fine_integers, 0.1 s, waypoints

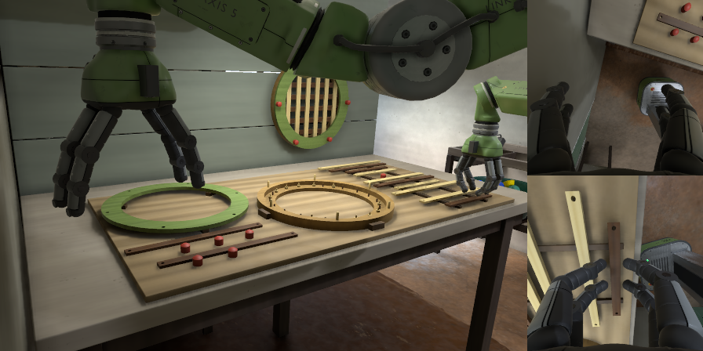R 356 -404 53, 0 0 -100, -97 25 0, 22, tips 18 -19 146, 18 19 147, -18 19 147, -18 -19 147. L 457 544 218, 0 0 -100, 0 -100 0, 126, tips 18 74 147, 18 -74 147, -18 -74 147, -18 74 147. Base. Camera 47 762 350, 67 -70 -25, -72 -70 3
35641,-40360,5266,19186,-24822,-26,2219,1842,-1914,14633,1842,1905,14679,-1842,1905,14679,-1842,-1908,14678,45716,54446,21826,31402,-4,-29,12610,1842,7401,14657,1842,-7409,14653,-1842,-7409,14653,-1842,7409,14653,0,0,0

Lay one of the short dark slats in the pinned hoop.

35598,-40259,4044,19184,-24822,-25,2234,1842,-1929,14716,1842,1940,14689,-1842,1941,14689,-1842,-1943,14688,45683,54436,21829,31409,-3,-14,12610,1842,7401,14657,1842,-7409,14653,-1842,-7409,14653,-1842,7409,14653,0,0,0
